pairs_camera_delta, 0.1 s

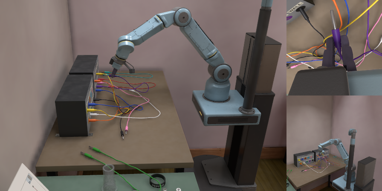R -167 -113 1593, -40 78 47, 22 -42 88, 12. Base. Camera 748, 1 -90 -43

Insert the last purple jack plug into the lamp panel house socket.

position x=+4 y=+23 z=-48 rotation rx=+0.1 ry=-5.9 rz=-2.8 grip=-11 | base forward=+0 left=+0 turn_left=+0.0
